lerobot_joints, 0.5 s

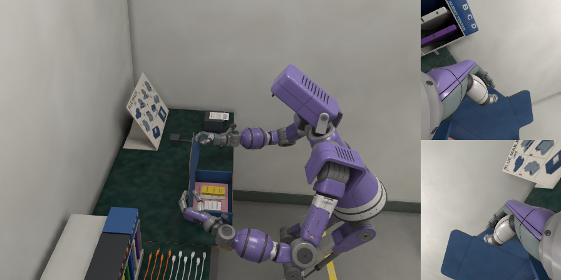R joints 41 38 -17 101 136 -9 5, 599 -169 998, 39 89 23, 92 -39 -2, 12, tips 16 31 124, 21 57 126, 4 59 126, -12 56 122. L joints 45 37 -12 91 136 -27 8, 603 191 999, 25 -94 24, -97 -25 2, 15, tips 15 -31 124, 21 -63 126, 4 -59 125, -12 -58 122. Torso joints 393. Base. Camera 499 1317 2065, 2 -82 -58, -100 -6 4
{"right_j1.pos": 41.2, "right_j2.pos": 38.5, "right_j3.pos": -17.1, "right_j4.pos": 100.7, "right_j5.pos": 136.0, "right_j6.pos": -8.5, "right_j7.pos": 5.1, "right_grip.pos": 13, "right_thumb_x.pos": 15.5, "right_thumb_y.pos": 30.7, "right_thumb_z.pos": 124.3, "right_index_x.pos": 21.1, "right_index_y.pos": 56.6, "right_index_z.pos": 126.0, "right_middle_x.pos": 3.9, "right_middle_y.pos": 58.9, "right_middle_z.pos": 125.5, "right_ring_x.pos": -12.4, "right_ring_y.pos": 56.3, "right_ring_z.pos": 122.1, "left_j1.pos": 44.6, "left_j2.pos": 37.4, "left_j3.pos": -12.2, "left_j4.pos": 90.9, "left_j5.pos": 135.7, "left_j6.pos": -26.7, "left_j7.pos": 7.6, "left_grip.pos": 15, "left_thumb_x.pos": 15.2, "left_thumb_y.pos": -31.4, "left_thumb_z.pos": 124.3, "left_index_x.pos": 21.3, "left_index_y.pos": -63.2, "left_index_z.pos": 125.6, "left_middle_x.pos": 4.3, "left_middle_y.pos": -59.0, "left_middle_z.pos": 125.1, "left_ring_x.pos": -12.3, "left_ring_y.pos": -58.2, "left_ring_z.pos": 121.8, "t1.pos": 392.7, "forward.pos": 0.0, "left.pos": 0.0, "turn_left.pos": 0.0}

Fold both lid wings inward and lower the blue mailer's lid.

{"right_j1.pos": 41.1, "right_j2.pos": 38.5, "right_j3.pos": -17.1, "right_j4.pos": 100.8, "right_j5.pos": 136.0, "right_j6.pos": -8.5, "right_j7.pos": 5.1, "right_grip.pos": 0, "right_thumb_x.pos": 15.7, "right_thumb_y.pos": 41.0, "right_thumb_z.pos": 123.4, "right_index_x.pos": 20.6, "right_index_y.pos": 47.1, "right_index_z.pos": 124.6, "right_middle_x.pos": 3.9, "right_middle_y.pos": 51.3, "right_middle_z.pos": 125.6, "right_ring_x.pos": -12.4, "right_ring_y.pos": 49.9, "right_ring_z.pos": 121.6, "left_j1.pos": 44.6, "left_j2.pos": 37.5, "left_j3.pos": -12.3, "left_j4.pos": 91.0, "left_j5.pos": 135.7, "left_j6.pos": -26.6, "left_j7.pos": 7.6, "left_grip.pos": 3, "left_thumb_x.pos": 15.3, "left_thumb_y.pos": -39.0, "left_thumb_z.pos": 124.3, "left_index_x.pos": 21.3, "left_index_y.pos": -63.1, "left_index_z.pos": 125.2, "left_middle_x.pos": 4.3, "left_middle_y.pos": -51.0, "left_middle_z.pos": 125.2, "left_ring_x.pos": -12.4, "left_ring_y.pos": -51.7, "left_ring_z.pos": 121.8, "t1.pos": 392.7, "forward.pos": 0.0, "left.pos": 0.0, "turn_left.pos": 0.0}
